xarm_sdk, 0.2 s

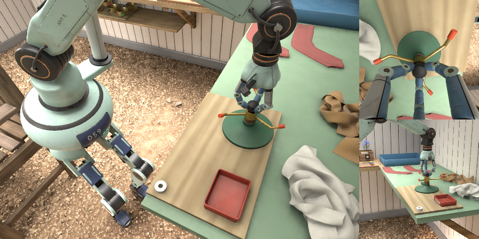R 519 257 942, 0 0 -100, -86 51 0, 25, tips 0 -20 146, 18 11 146, -18 11 146. Base. Camera 656 -232 1417, -44 51 -74, 80 60 -6
arm.set_servo_cartesian([518.9, 256.9, 941.7, 179.9, -0.1, -120.6])
arm.set_gripper_position(152)
arm.move_thumb(0.0, -19.8, 145.9)
arm.move_index(18.0, 10.7, 145.7)
arm.move_middle(-18.1, 11.1, 145.7)
base.move(0.0, 0.0, 0.0)

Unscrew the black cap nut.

arm.set_servo_cartesian([518.8, 256.9, 943.6, 179.9, -0.1, -91.6])
arm.set_gripper_position(63)
arm.move_thumb(0.0, -5.8, 138.9)
arm.move_index(2.0, -0.3, 136.7)
arm.move_middle(-2.2, 2.1, 136.7)
base.move(-0.1, 0.0, 0.0)
